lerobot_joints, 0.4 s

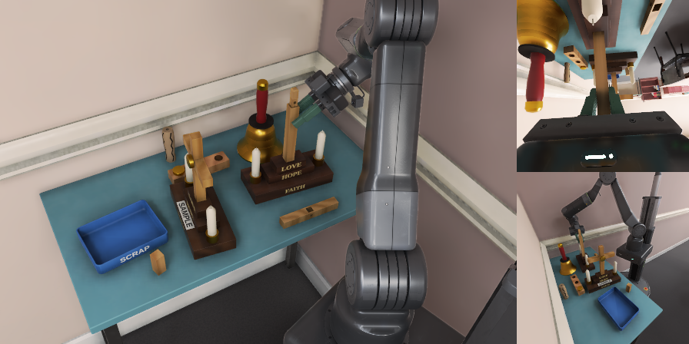R joints 46 42 75 49 91 56, 472 -240 206, 32 75 -57, -92 39 0, 21. Torso joints 449. Camera -128 536 971, 49 -53 -70, -72 -70 3
{"j1.pos": 45.5, "j2.pos": 41.7, "j3.pos": 74.5, "j4.pos": 49.2, "j5.pos": 91.4, "j6.pos": 55.9, "grip.pos": 19, "t1.pos": 449.2}

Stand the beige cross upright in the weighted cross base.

{"j1.pos": 45.5, "j2.pos": 45.0, "j3.pos": 75.8, "j4.pos": 49.2, "j5.pos": 88.4, "j6.pos": 52.4, "grip.pos": 10, "t1.pos": 449.2}
